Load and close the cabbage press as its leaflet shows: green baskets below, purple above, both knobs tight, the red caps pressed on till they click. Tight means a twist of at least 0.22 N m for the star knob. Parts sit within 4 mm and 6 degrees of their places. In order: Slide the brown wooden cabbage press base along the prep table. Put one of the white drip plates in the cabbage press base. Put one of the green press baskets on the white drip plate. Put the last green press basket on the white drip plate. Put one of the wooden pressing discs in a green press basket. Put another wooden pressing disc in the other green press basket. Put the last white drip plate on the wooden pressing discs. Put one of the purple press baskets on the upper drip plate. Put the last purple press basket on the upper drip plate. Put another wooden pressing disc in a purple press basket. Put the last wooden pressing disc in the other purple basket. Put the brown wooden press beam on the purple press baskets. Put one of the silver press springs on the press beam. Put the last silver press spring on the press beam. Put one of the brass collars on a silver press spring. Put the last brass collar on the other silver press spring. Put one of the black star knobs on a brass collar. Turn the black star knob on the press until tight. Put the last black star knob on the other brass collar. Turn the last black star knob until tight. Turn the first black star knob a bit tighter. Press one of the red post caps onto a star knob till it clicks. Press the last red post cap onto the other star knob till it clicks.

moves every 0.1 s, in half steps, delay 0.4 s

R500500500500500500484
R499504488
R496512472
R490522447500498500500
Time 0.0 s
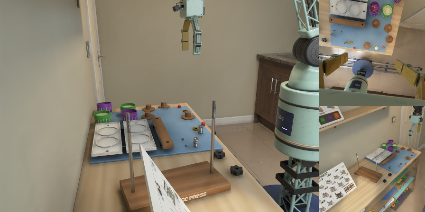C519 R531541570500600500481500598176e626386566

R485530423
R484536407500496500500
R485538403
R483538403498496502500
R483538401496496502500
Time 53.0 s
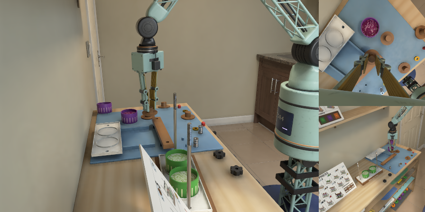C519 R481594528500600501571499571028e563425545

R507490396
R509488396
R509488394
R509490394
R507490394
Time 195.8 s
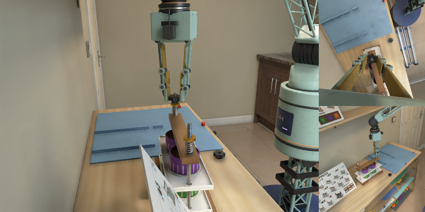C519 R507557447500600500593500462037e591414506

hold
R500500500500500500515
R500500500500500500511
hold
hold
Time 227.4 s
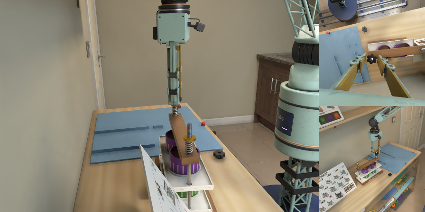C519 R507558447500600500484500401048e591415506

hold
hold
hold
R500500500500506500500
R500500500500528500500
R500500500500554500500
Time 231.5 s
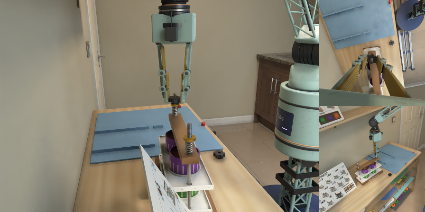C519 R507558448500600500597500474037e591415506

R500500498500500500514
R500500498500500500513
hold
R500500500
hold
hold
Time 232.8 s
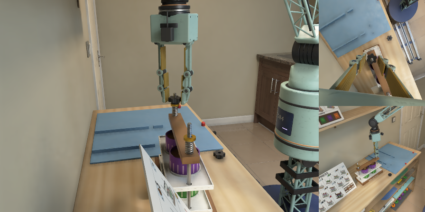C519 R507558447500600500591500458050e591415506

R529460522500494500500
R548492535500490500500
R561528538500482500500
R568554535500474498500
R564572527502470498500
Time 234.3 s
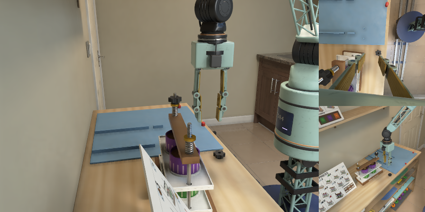C519 R537582459499600500599501510056e600408507

R508534501
R502516500500498500500
hold
hold
hold
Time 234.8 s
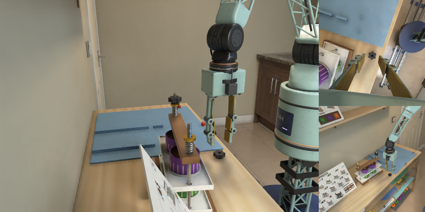C519 R546602460500600500594500534056e594416498

hold
R500514500
R500530500
R498538500498500498500
R500536500
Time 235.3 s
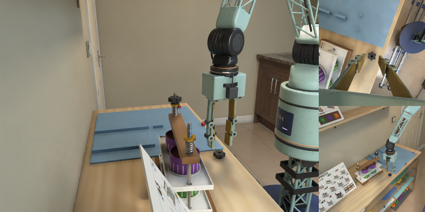C519 R547604460499600500594500534056e593417498

R500530500
R500524500
R500512500
hold
hold
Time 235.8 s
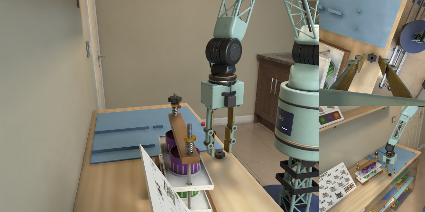C519 R547613460501600500594499534056e588422495

hold
R500500500500500500475
hold
hold
hold
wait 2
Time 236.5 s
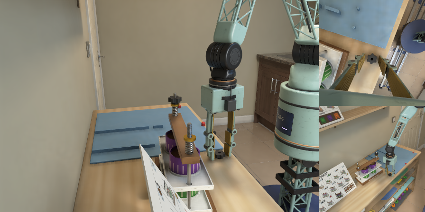C519 R547615460500600499594500534056e587424493

hold
hold
R500482500
R498460496500498500500
R490438477500488500500
R479430454500478500500
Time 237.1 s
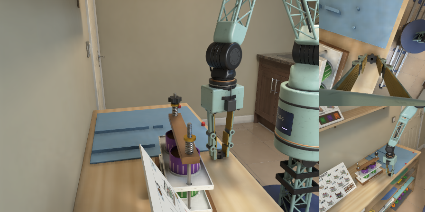C519 R547615460500600499594500534037e587424493

R472426438500470498500
R467428432500466498500
R465430429500464500500
R467430430500464500500
R465428429498464502500
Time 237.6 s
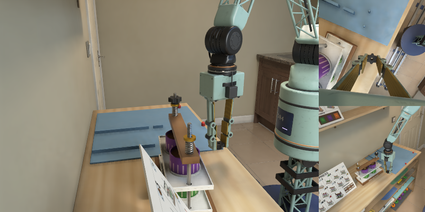C519 R544601453500600499589500545037e593418496

R465430429498464500500
R467430430498466500500
R465430427498466502500
R467432430498464502500
R465434429498464500500
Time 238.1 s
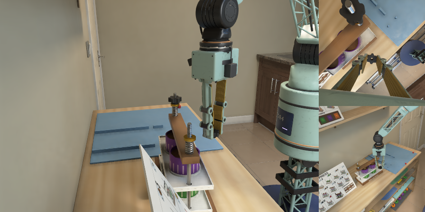C519 R534580434501600500568499573037e598416494

R465436427498464500500
R467438428498464500500
R467442426498464502500
R465450425498464502500
R465458425498464502500
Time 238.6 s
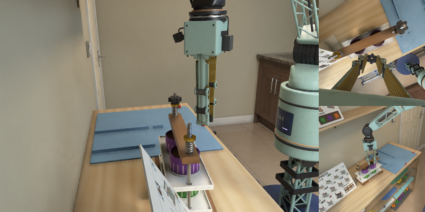C519 R525561415501600500540499592037e598419489

R467466426498466502500
R475478434498472502500
R480494448498478502500
R486512469496486500500
R491522485496494500500
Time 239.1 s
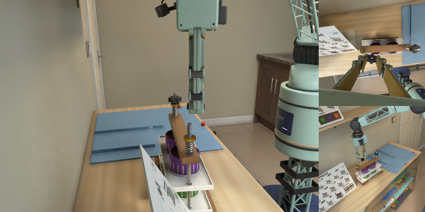C519 R516546395501600501507499600037e594429479

R496518496
hold
R500500500
hold
hold
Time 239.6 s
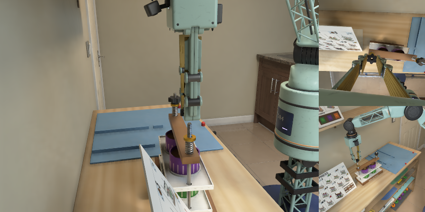C519 R512547385502600500492500600037e589439471

R500504500502498500500
R500508500
R498512500502498502500
R500512500
R500512500
R500510500
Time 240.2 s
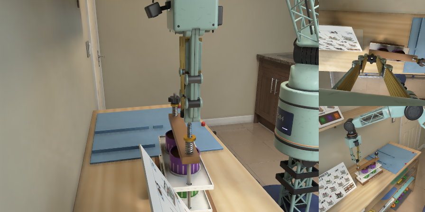C519 R512548385501600500491500600037e589439471

hold
hold
hold
R500508500
R500516500
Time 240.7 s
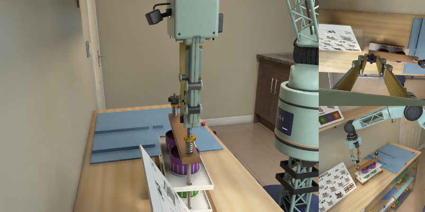C519 R512551385500600501491499600037e589440470

R500520500
R500518500
R500518500
R500516500
R500510500
hold
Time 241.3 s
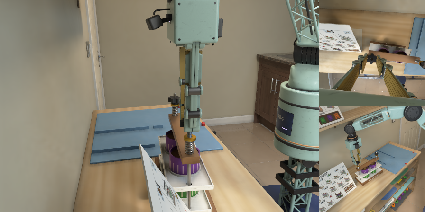C519 R512553385500600501491499600037e589441470

hold
R500498500500528500500
R500498500500556500500
R500498500500570502500
R500498500500576502500
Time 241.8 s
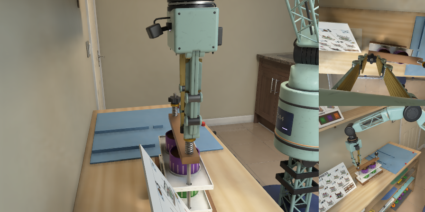C519 R512557385500600501491499600037e588442469

R500498500500580500500
R500498500500580500500
R500498500500580502500
R500500500500580500500
R500500500500580500500
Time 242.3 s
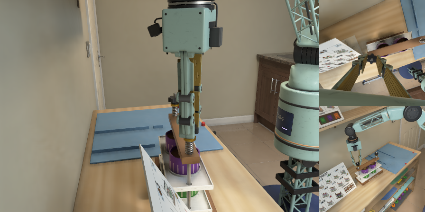C519 R512557385500600501540499591037e588441469

R500500500500580500500
R500500500500580500500
R500500500500580500500
R500500500500576500500
R500500500502568500500
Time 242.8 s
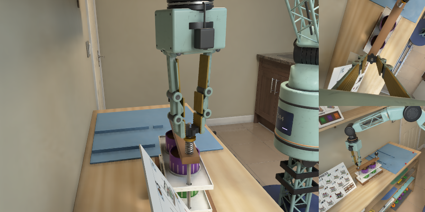C519 R512557385500600501593499536037e588442469

R502500500502548500500
R502500500500522500500
hold
hold
R502500500500500500514
